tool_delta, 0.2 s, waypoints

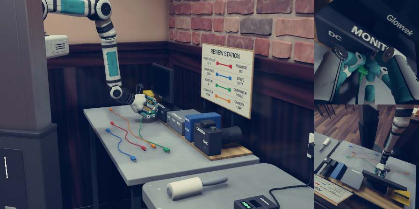R -11 496 1830, 80 50 32, 16 34 -93, 11, tips 0 -13 140, 9 -4 138, 5 7 138, -3 18 142, -14 -13 142. Base. Camera 550, 0 24 97, 100 1 0

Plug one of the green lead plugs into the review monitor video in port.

R501500501500500500540t500477507i527493509m515522509r485514505l481497505 B500500500
